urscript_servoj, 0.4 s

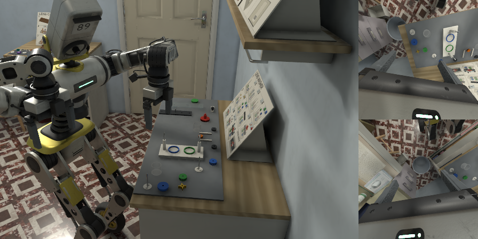R joints -3 115 36 124 -50 100 -133, 278 -292 1080, 0 0 -100, 0 100 0, 110. L joints 111 5 -86 70 -72 102 -113, 454 -23 1053, 0 0 -100, 0 100 0, 110. Torso joints 337. Base. Camera 922 -747 1539, -41 76 -50, 87 48 2
servoj([-0.0483, 2.0149, 0.6279, 2.1660, -0.8778, 1.7382, -2.3283]) # right
rq_move(0) # right
servoj([1.9294, 0.0902, -1.5062, 1.2207, -1.2619, 1.7778, -1.9674]) # left
rq_move(0) # left
set_torso([0.337])
set_base([0.000, 0.000, 0.0000])

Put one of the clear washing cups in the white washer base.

servoj([-0.0475, 2.0144, 0.6280, 2.1668, -0.8772, 1.7379, -2.3277]) # right
servoj([1.9137, 0.1127, -1.5212, 1.2699, -1.2667, 1.7511, -1.8694]) # left
rq_move(93) # left
set_base([0.000, 0.000, -0.0009])
